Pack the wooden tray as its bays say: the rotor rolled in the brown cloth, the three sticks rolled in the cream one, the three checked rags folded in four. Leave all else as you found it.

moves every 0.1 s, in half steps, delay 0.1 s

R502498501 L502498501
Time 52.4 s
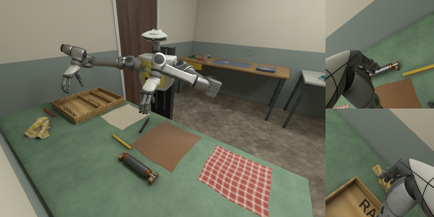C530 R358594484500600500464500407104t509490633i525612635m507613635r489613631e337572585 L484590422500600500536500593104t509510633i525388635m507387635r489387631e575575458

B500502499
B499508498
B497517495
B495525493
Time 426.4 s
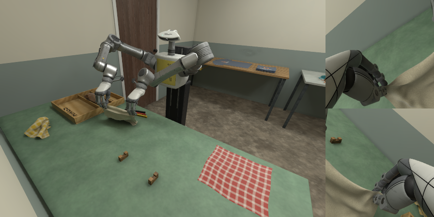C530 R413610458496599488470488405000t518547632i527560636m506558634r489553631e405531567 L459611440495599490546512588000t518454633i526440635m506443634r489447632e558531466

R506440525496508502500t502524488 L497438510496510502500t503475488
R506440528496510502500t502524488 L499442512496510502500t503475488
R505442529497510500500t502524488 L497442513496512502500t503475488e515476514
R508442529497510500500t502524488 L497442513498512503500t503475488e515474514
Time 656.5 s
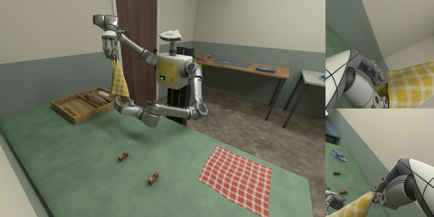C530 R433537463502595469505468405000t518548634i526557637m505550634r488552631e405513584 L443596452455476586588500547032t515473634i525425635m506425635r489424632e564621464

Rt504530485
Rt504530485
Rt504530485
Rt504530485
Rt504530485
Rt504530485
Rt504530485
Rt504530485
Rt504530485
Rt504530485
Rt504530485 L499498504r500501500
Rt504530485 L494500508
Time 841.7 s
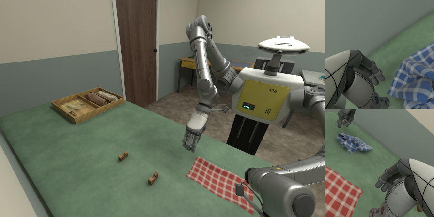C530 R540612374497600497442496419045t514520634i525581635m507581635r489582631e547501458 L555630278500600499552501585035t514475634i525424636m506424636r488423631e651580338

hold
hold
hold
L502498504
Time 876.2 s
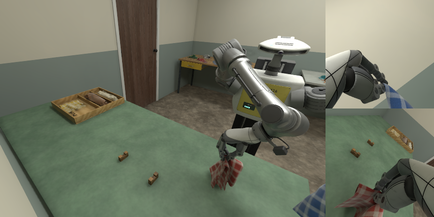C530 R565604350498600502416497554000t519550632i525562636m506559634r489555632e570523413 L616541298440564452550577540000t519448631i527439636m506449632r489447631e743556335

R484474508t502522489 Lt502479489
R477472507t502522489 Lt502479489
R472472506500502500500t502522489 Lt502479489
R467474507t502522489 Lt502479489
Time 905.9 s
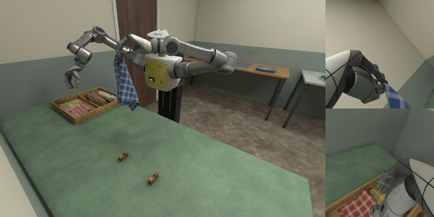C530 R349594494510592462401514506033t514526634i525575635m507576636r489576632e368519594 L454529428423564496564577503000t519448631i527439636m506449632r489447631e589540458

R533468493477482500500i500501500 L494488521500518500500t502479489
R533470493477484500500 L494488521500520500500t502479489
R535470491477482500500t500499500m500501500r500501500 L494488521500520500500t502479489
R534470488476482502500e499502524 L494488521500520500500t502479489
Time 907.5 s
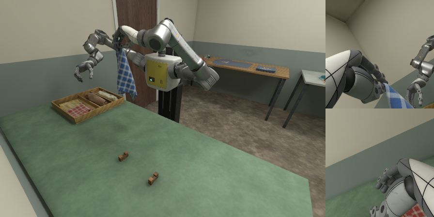C530 R381574481542552425413500451038t514524634i525578635m507578636r489578632e365525612 L450522444433564537556577468000t519448631i527439636m506449632r489447631e562558443

R542488485479484484500t500499500i500501500 L497494513500518500500t502479489e453514492
R543490483481486485500 L497492513500518500500t502479489e452512493
R545492481481486485500t500499500m500501500r500501500 L497492513500518500500t502479489e451512495
R546492480481484485500 L499492514500520500500t502479489e450510497
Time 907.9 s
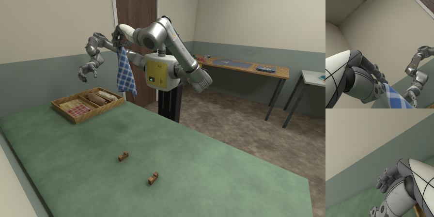C530 R391571476555536425419502442039t514523634i525579635m507578636r489579632e362530610 L449520447438564546551577461000t519448631i527439636m506449632r489447631e553561441

R546492480481484485500t500499500 L499494514500520500500t502479489e451508498
R547492481479484484500 L497494513500518500500t502479489e448508498
R549494479479486484500t500499500i500501500m500501500e474586468 L499494512500518500500t502479489e451506498
R549496479481486483500e475598463 L500494513500518500500t502479489e452504501
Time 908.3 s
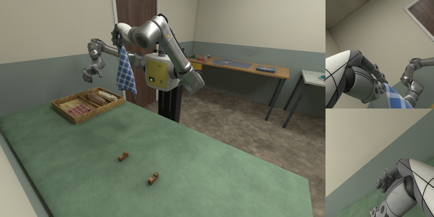C530 R401569472567519428427502432041t514522634i525579635m507579636r489580632e357541605 L449519449445564554545577454000t519448631i527439636m506449632r489447631e544562441

R550498478481484485500t500499500r500501499e479604459 L500496513500518500500t502479489e450502502
R550498478479484484500e485614453 L500496510500518500500t502479489
R544498479481486485500r500501500e493606454 L500496510500516500500t502479489
R527498488487492490500 L502496507500510500500t502479489
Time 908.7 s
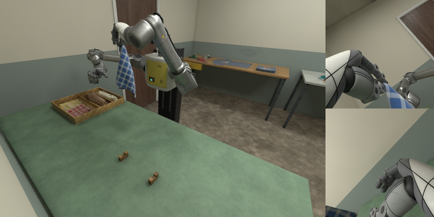C530 R412568467576502435435500424042t514521634i525580635m507580636r489581631e353561597 L449519451452564560538577449000t519448631i527439636m506449632r489447631e535563441

R511500499495498496500 Lt502479489
R505498504 Lt502479489
Lt502479489
Lt502479489
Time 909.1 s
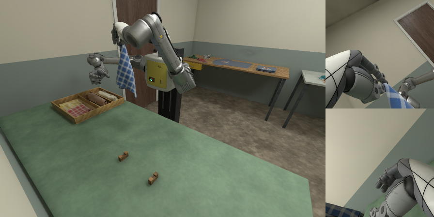C530 R414568466577497437437499423042t514521634i525580635m507580636r489581631e353570594 L449518452454564562537577448000t519448631i527439636m506449632r489447631e532562441

Lt502479489
R500500500 L500500500t502479489
R500500500 Lt502479489
Lt502479489
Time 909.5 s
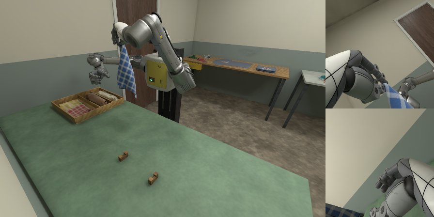C530 R414568466577497437437499423042t514521634i525580635m507580636r489581631e353570594 L449519452454564562537577448000t519448631i527439636m506449632r489447631e532562441

Lt502479489
Lt502479489
Lt502479489
Lt502479489
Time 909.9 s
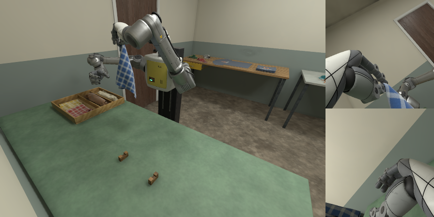C530 R414568466577497437437499423042t514521634i525580635m507580636r489581631e353570594 L449519452454564562537577448000t519448631i527439636m506449632r489447631e532562441

Lt502479489
Lt502479489
Lt502479489
Lt502479489
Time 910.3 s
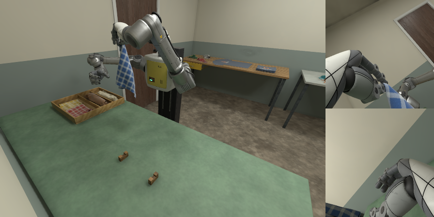C530 R414568466577497437437499423042t514521634i525580635m507580636r489581631e353570594 L449519452454564562537577448000t519448631i527439636m506449632r489447631e532562441

Lt502479489
Lt502479489
Lt502479489
Lt502479489
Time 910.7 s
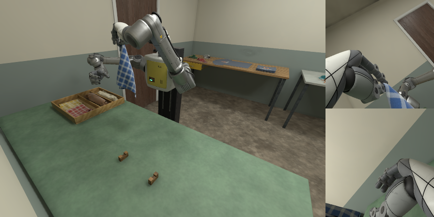C530 R414568466577497437437499423042t514521634i525580635m507580636r489581631e353570594 L449519452454564562537577448000t519448631i527439636m506449632r489447631e532562441

Lt502479489
Lt502479489
Lt502479489
Lt502479489
Lt502479489
Lt502479489
Lt502479489
Lt502479489
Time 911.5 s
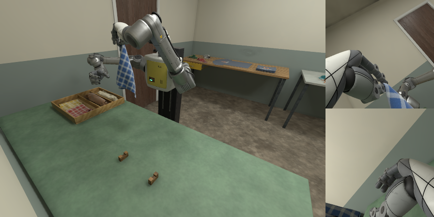C530 R414568466577497437437499423042t514521634i525580635m507580636r489581631e353570594 L449519452454564562537577448000t519448631i527439636m506449632r489447631e532562441

Lt502479489
Lt502479489
Lt502479489
Lt502479489
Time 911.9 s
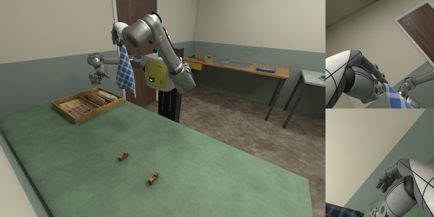C530 R414568466577497437437499423042t514521634i525580635m507580636r489581631e353570594 L449519452454564562537577448000t519448631i527439636m506449632r489447631e532562441

Lt502479489
Lt502479489
Lt502479489
Lt502479489
Lt502479489
Lt502479489
Lt502479489
Lt502479489
Lt502479489
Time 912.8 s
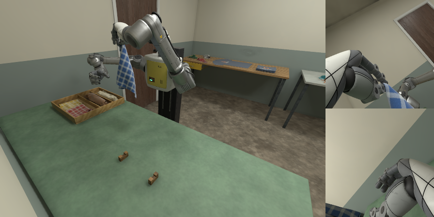C530 R414568466577497437437499423042t514521634i525580635m507580636r489581631e353570594 L449519452454564562537577448000t519448631i527439636m506449632r489447631e532562441

Lt502479489
Lt502479489
Lt502479489
Lt502479489
Lt502479489
Lt502479489
Lt502479489
Lt502479489
Lt502479489
Lt502479489
Lt502479489
Lt502479489
Rt500501500m500499500r500499500 Lt502479489
R509512492498494496500t500502500i500499500r500498500 Lt502479489
R521534479493486490500t501507499i500497500m500497499r500496500e504572468 Lt502479489
R527548468491480485500t500502500i500499500r500498500e511596453 Lt502479489
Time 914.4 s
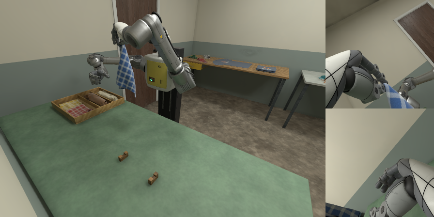C530 R415569465578496438438500422041t514522634i525580635m507579636r489580631e353571593 L449519452454564562537577448000t519448631i527439636m506449632r489447631e532562441

R528548466491478483500t500501500i500499500m500499500r500497500 L500500500t502479489
R530542470491478483500t500508498i500495499m500497499r500497500 Lt502479489
R531532473491478483500t500501500i500499500m500499500r500498500 Lt502479489
R531526476491480483500t500502500i500497500m500496500r500496500e518532451 Lt502479489
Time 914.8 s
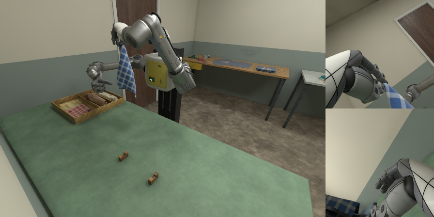C530 R421578459586483452451501413033t515527634i525577635m507577635r489576631e356588583 L448519451454564562537577448000t519448631i527439636m506449632r489447631e532562441

R531518476491480483500t500500501i500497501m500496501e519516446 Lt502479489
R528508476491484488500i500496500m500496500r500497500 Lt502479489
R529502482496492495500t500502500i500499500m500499500r500498500 Lt502479489
R530496488t501510498i500495499m500497499 Lt502479489
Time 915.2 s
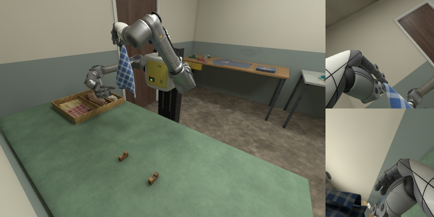C530 R427582454589471466464500407027t515529634i525573636m507572635r489572631e359592573 L449519451454564562537577448000t519448631i527439636m506449632r489447631e532562441

R532490492t500499500i500499500m499500500 Lt502479489
R533486493t500505499i500496499m500498500r500499500 Lt502479489
R532482494t499497501i500500501 Lt502479489
R522484497t500503500i500498500m500499500 Lt502479489
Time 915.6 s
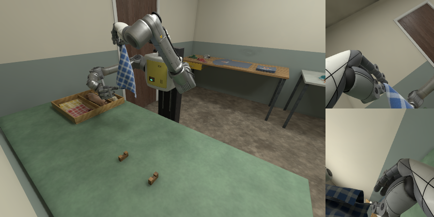C530 R434581451589470467465500406021t516533633i525570635m506571635r489571631e362595568 L449519452454564562537577448000t519448631i527439636m506449632r489447631e532562441

R510490500t501511497i499494498m500497499 Lt502479489
Rt500498500i500501500m500500501 Lt502479489
Ri500503501m500500501 Lt502479489
Lt502479489
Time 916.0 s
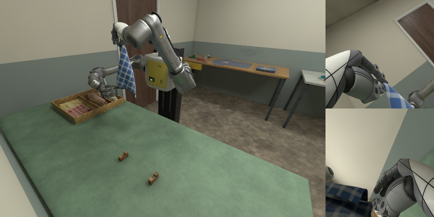C530 R437579450589470467465500406012t517539632i524566634m506568635r489570631e363595567 L449519451454564562537577448000t519448631i527439636m506449632r489447631e532562441

Lt502479489
R502498504t500499501 Lt502479489
Lt502479489
Lt502479489
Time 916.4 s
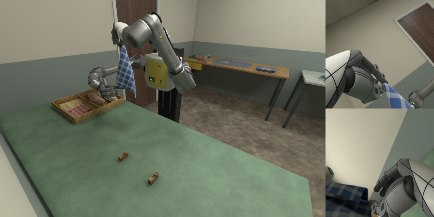C530 R437579450589470467465500406022t515531634i524570635m506569636r489570631e363595567 L449519451454564562537577448000t519448631i527439636m506449632r489447631e532562441

Lt502479489
Lt502479489
Lt502479489
Lt502479489
Lt502479489
R502496504 Lt502479489
R509494502 Lt502479489
R517492498 Lt502479489
R521492496 Lt502479489
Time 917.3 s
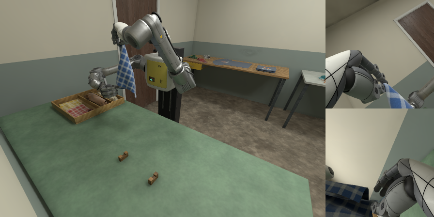C530 R438578450589470467465500406022t515531634i524570635m506569636r489570631e363595567 L449519451454564562537577448000t519448631i527439636m506449632r489447631e532562441

R520492497 Lt502479489
R520492497 Lt502479489
R520492497 Lt502479489
R520492497 Lt502479489
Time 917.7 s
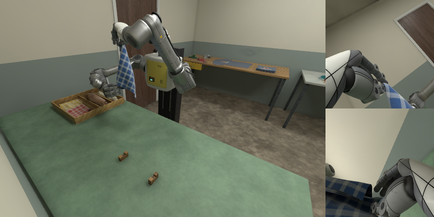C530 R442577449589470467465500406022t515531634i524570635m506569636r489570631e364597564 L449519451454564562537577448000t519448631i527439636m506449632r489447631e532562441

R517492498 Lt502479489
R510494500 Lt502479489
Lt502479489
Lt502479489
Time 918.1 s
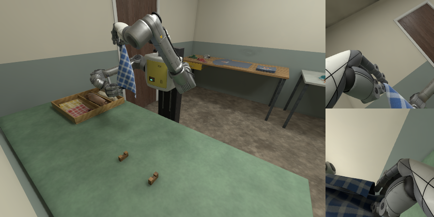C530 R445576448589470467465500406022t515531634i524570635m506569636r489570631e366598562 L449519451454564562537577448000t519448631i527439636m506449632r489447631e532562441

Lt502479489
Lt502479489
Lt502479489
Lt502479489
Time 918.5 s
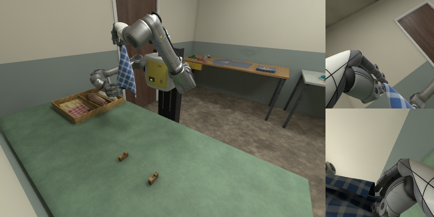C530 R445576448589470467465500406022t515531634i524570635m506569636r489570631e366598562 L449519451454564562537577448000t519448631i527439636m506449632r489447631e532562441

Lt502479489
Lt502479489
Rt501503500i500497500m500497500r500497500 Lt502479489
Rt501506500i500495500m500494500r500495500 Lt502479489
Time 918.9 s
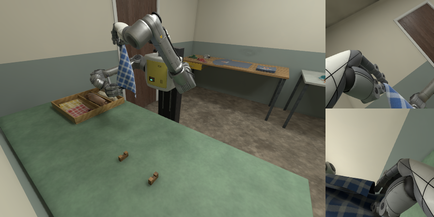C530 R445576448589470467465500406022t515531634i524569636m506569636r489570631e366598562 L449519451454564562537577448000t519448631i527439636m506449632r489447631e532562441

Ri500495500m500494500r500495500 Lt502479489
Rt501505500i500494500m500494500r500495500 Lt502479489
Rt501505500i500494500m500494500r500495500 Lt502479489
Rt501505500i500494500m500494500r500495500 Lt502479489
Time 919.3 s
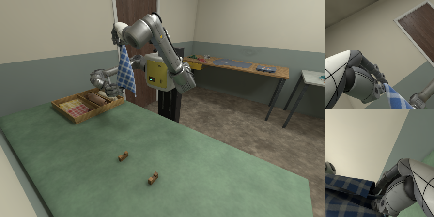C530 R445576448589470467465500406008t516538635i525563636m506561636r489563632e366598562 L449519451454564562537577448000t519448631i527439636m506449632r489447631e532562441

Rt501505500i500494500m500494500r500495500 Lt502479489
Rt501505500i500494500r500495500 Lt502479489
Rt501505500i500493499m500494499r500494500 Lt502479489
Rt501506500r500494500 Lt502479489
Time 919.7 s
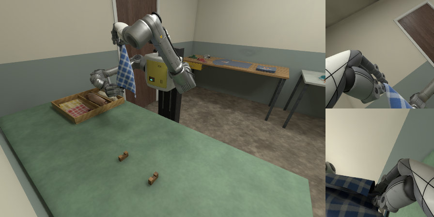C530 R445576448589470467465500406000t517543635i525557636m506555636r489557632e366598562 L449519451454564562537577448000t519448631i527439636m506449632r489447631e532562441

Rt501508499m500497499 Lt502479489
Rt502519493i497489496m499493496 Lt502479489
Rt504531487i495483493m499489495 Lt502479489
Rt505536482i494480490m499487493 Lt502479489
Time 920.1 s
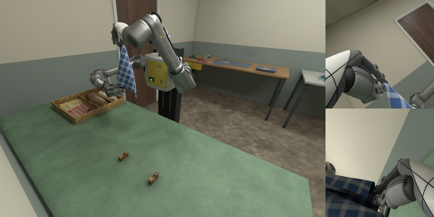C530 R445576448589470467465500406000t517543636i526554636m506554636r489552632e366598562 L449519451454564562537577448000t519448631i527439636m506449632r489447631e532562441

Rt505535483i493481491 Lt502479489
Rt504534484i493483492 Lt502479489
Rt504533484 Lt502479489
Rt504533483 Lt502479489
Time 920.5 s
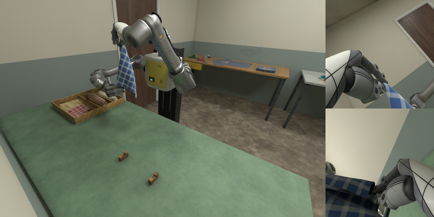C530 R445576448589470467465500406000t518546635i526553635m507553636r489552632e366598562 L449519451454564562537577448000t519448631i527439636m506449632r489447631e532562441

Rt504533484i494481491 Lt502479489
Rt504533484 Lt502479489
Rt504533484 Lt502479489
Rt504533484 Lt502479489
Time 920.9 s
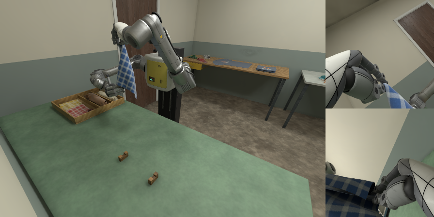C530 R445576448589470467465500406000t518546635i526553635m507553636r489552632e366598562 L449519451454564562537577448000t519448631i527439636m506449632r489447631e532562441

Rt504533484 Lt502479489
Rt504533484 Lt502479489
Rt504533484 Lt502479489
Rt504533484 Lt502479489
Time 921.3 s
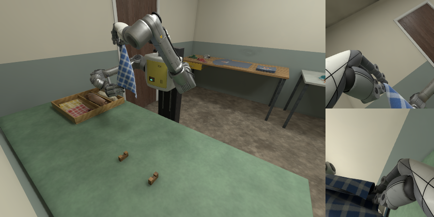C530 R445576448589470467465500406000t518546635i526553635m507553636r489552632e366598562 L449519451454564562537577448000t519448631i527439636m506449632r489447631e532562441

Rt504533484 Lt502479489
Rt504533484 Lt502479489
Rt504533484 Lt502479489
Rt504533484 Lt502479489
Rt504533484 L503500502t502479489
R493500510502506507500t504533484 L510504497500494497500t502479489
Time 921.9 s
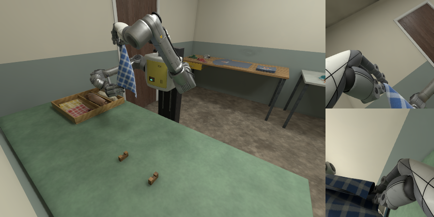C530 R445576448589470467465500406000t518546635i526553635m507553636r489552632e366598562 L449519451454564562537577448000t519448631i527439636m506449632r489447631e532562441

R485502516507512513500t504533484 L515508491498486496500t502479489
R484500521509516517500t504533484 L519510489498484496500t502479489
R485500519509516517500t504533484 L520510490500482497500t502479489
R485500516509516517500t504533484 L519512489500482497500t502479489
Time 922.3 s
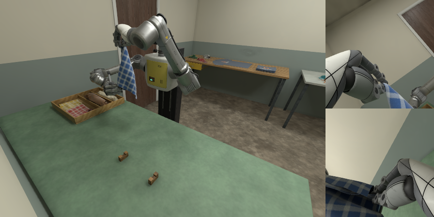C530 R442577451588481457457501410000t518546635i526553635m507553636r489552632e364597566 L452521449450566557544576451000t519448631i527439636m506449632r489447631e538564441

R483500515510516520500t504533484 L520514487498484499500t502479489
R485498516510516520500t504533484e491490515 L517514488497484498500t502479489
R487496517509516517500t504533484e493492512 L516514489498484496500t502479489
R488494516509514517500t504533484e493484510 L516514492498484496500t502479489
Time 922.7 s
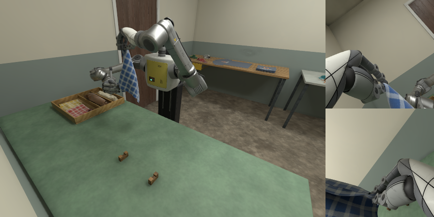C530 R438578453584496446446500416000t518546635i526553635m507553636r489552632e361596570 L455524445445567550551574456000t519448631i527439636m506449632r489447631e548566440

R489494514510512520500t504533484e490468507 L516514492498482496500t502479489
R487494513510512520500t504533484e488454506 L516514492498482496500t502479489
R487494513511510521500t504533484e489446504 L515516491499482494500t502479489
R487492513511508521500t504533484e488438506 L515516491499480494500t502479489
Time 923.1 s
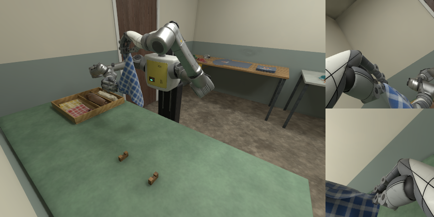C530 R435578455578512439438498421000t518546635i526553636m507553636r489552632e359590572 L458528443441569542559572463000t519448631i527439636m506449632r489447631e557567441

R487492513513508520500t504533484e493440502 L513516493498480493500t502479489
R490490513513508523500t504533484e494444501 L513516493498482493500t502479489
R490490513513508523500t504533484e500448497 L512516494498482493500t502479489
R489494511513508523500t504533484e498448496 L512518494498480493500t502479489
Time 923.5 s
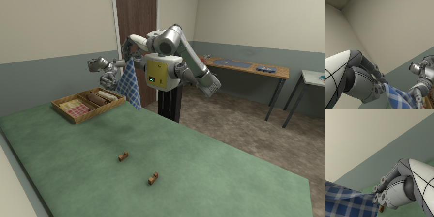C530 R432577457571529436434495425000t518546635i526554636m507553636r489552632e357578573 L461532440440573533567569471000t519448631i527439636m506449632r489447631e566567443

R490492510513508523500t504533484 L512518494498480493500t502479489
R491492511513506523500t504533484 L512520494498482493500t502479489
R493490510511506521500t504533484 L509518495499482494500t502479489
R493490510511502521500t504532484 L509520495500480493500t502479489
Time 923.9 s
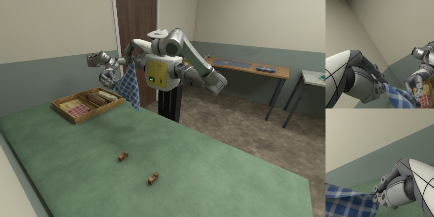C530 R429576459561546436431491428000t518547635i527554636m507553636r489552632e358568573 L463536437439576523574565480000t519448631i527439636m506449632r489447631e575566446

R491488508513500523500t504532484 L509520495500478490500t502479489
R491488508513500523500t504532484 L511522496500478490500t502479489
R493486510512500524500t504532484 L510522497500480490500t502479489
R494488508512498524500t504532484 L509524495500480490500t502479489e528478516
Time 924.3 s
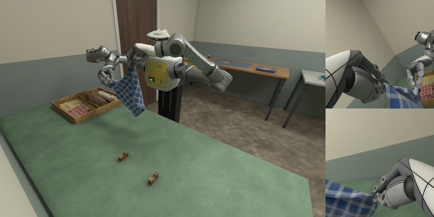C530 R427575461552561440433486427000t518547635i527554636m507554637r489552632e359558572 L465542435442580514580560493000t519448631i527439636m506449632r489447631e583563449

R494486505510498523500t504533484 L506524495500478490500t502479489
R494486505511498521500t504533484 L506524495500478490500t502479489
R495486506513498523500t504533484 L505524496500480490500t502479489
R495486506512498524500t504533484 L504524498502480491500t502479489
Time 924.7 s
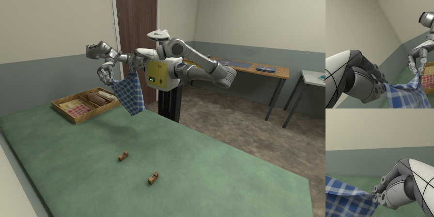C530 R426573462541574446437481425000t518546635i526554636m507554637r489552632e361550571 L467547433446584506584553506000t519448631i527439636m506449632r489447631e590558453

R496484505510500523500t504533484 L504526498502478491500t502479489
R499486504510500523500t504533484 L502528497503478490500t502479489
R499486504509498525500t504533484 L502528497504480488500t502479489
R499484504509498525500t504533484 L501528498504480488500t502479489
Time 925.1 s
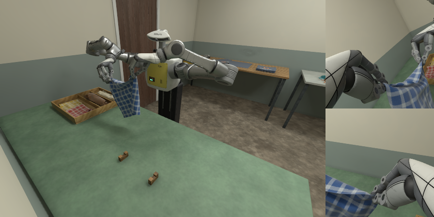C530 R424571462528584453441476423000t518546635i526554636m508554637r489552632e364543569 L468554432452588501586547520000t519448631i527439636m506449632r489447631e593556456

R499484504509498525500t504533484 L501528498504480488500t502479489
R500484503509498525500t504533484 L500530500506480489500t502479489
R500484503509498525500t504533484 L498530499506478489500t502479489
R500484503509498525500t504533484 L498532499507478488500t502479489
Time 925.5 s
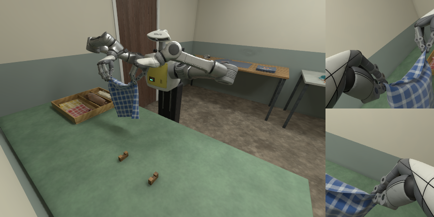C530 R424568463513590459447471420000t518546635i526554636m508554637r489552632e367536566 L469561431460592498586538535000t519448631i527439636m506449632r489447631e593555456

R500484503509498522500t504533484 L498530499504480488500t502479489
R500488503505500514500t504533484 L499518502t502479489
Rt504533484 L499504504500496497500t502479489
Rt504533484 L499498504t502479489
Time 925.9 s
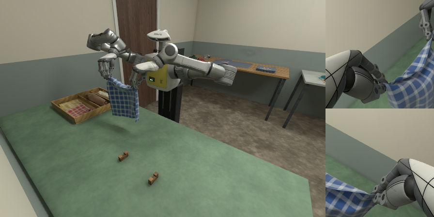C530 R423566463502593463452468418000t518546635i526554636m508554637r489552632e371531563 L469566430466594497583532546000t519448631i527439636m506449632r489447631e591556454

Rt504533484 Lt502479489
Rt504533484 Lt502479489
Rt504533484 Lt502479489
R500498503t504533484 Lt502479489
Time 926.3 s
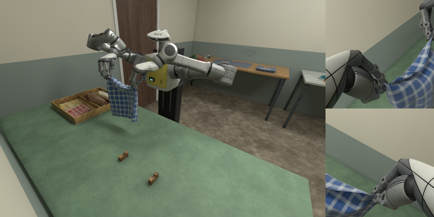C530 R423566463502593463452468418000t518546635i526554636m508554637r489552632e371531563 L469566430466594497583531546000t519448631i527439636m506449632r489447631e590556454

Rt504533484 L500496507t502479489
Rt504533484 Lt502479489
Rt504533484 L499498504t502479489
Rt504533484 Lt502479489
